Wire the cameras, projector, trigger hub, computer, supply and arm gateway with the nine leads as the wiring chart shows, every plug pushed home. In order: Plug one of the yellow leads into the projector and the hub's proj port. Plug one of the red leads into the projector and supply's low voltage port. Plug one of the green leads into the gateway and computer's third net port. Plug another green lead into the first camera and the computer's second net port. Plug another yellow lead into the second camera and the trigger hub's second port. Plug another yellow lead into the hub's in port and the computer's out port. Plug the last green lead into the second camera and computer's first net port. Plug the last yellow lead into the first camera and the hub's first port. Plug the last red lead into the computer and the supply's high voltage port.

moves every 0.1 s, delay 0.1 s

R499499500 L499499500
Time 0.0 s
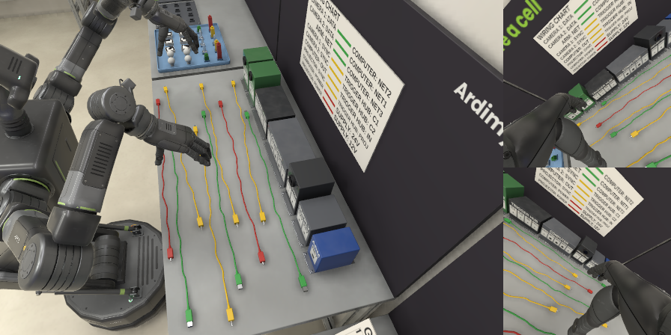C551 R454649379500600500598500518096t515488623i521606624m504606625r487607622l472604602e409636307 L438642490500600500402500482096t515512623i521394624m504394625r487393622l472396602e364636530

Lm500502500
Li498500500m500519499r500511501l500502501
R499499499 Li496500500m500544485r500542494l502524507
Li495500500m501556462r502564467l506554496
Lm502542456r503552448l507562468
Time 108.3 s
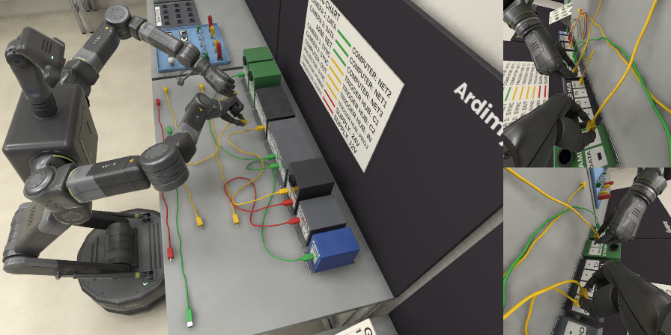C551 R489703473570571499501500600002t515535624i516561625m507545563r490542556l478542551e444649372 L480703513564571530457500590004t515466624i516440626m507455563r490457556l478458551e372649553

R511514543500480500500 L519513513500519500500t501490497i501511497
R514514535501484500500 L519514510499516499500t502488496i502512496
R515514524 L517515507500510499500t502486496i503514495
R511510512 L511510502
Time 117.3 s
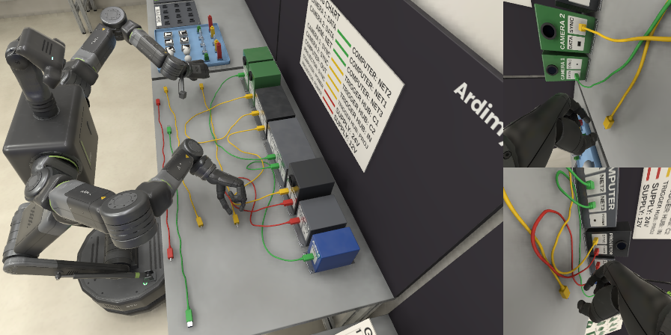C551 R485709379519570431596500526010t515529624i516565625m506544574r490541566l478539559e433645334 L442709548484571569403501476010t515471624i515435625m506457574r490460566l479461559e366652556

hold
R499508499 L500507499e502506501
R499516498501501500500 L501515499500501501500e504513502
R499524498 L501522499e506515502
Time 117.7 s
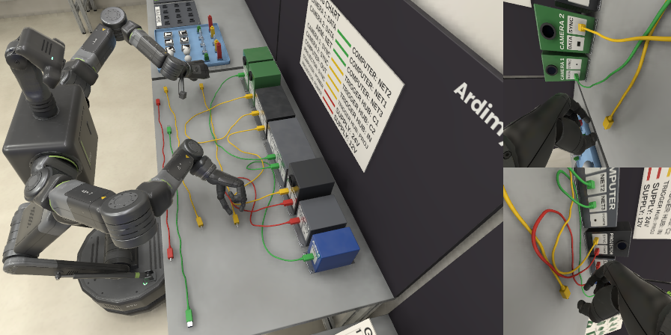C551 R485710379519570431597500526010t515529624i516565625m506544574r490541566l478539559e433645334 L442711548484571569403501477010t515471624i515435625m506457574r490460566l479461559e366653556

R500523499501501500500 L501522500
R499520500 L499519499
R499514500 L498515499
R499507499
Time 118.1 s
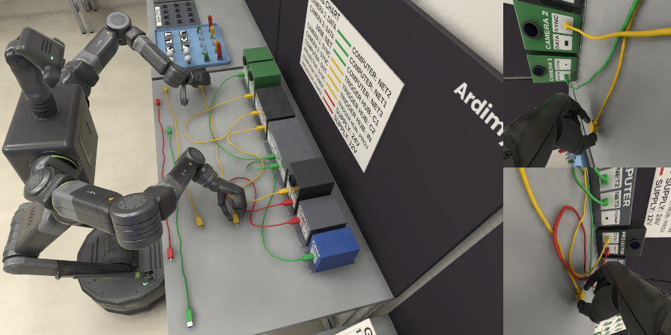C551 R485719378518571432597500525010t515529624i516565625m506544574r490541566l478539559e435649335 L443719548484571569403500477010t515471624i515435625m506457574r490460566l479461559e368658556

L499502499
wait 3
Rt500503500 Lt500497500i500502500
Rt500505500i499497500 Lt500495500i500504500
Lt500495500
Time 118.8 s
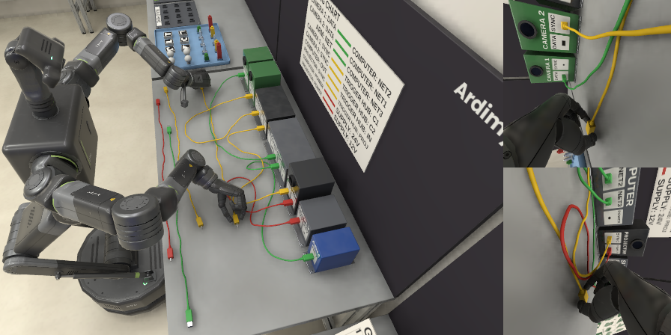C551 R485720378518571432597500525010t515529624i516565625m506544574r490541566l478539559e435650336 L443720548484571569403500477010t515471624i515436625m506457574r490460566l479461559e369658556

Rt500505500i500497500 Lt500495500i500504500
Rt500504500i500496500 Lt500495500i500505500
Rt501501500i500501500 Lt501496499i501504499
Rt501507498i501493498m500500499r500500499l501500499 Lt502490496i502510496m500500497r500499498l500500498
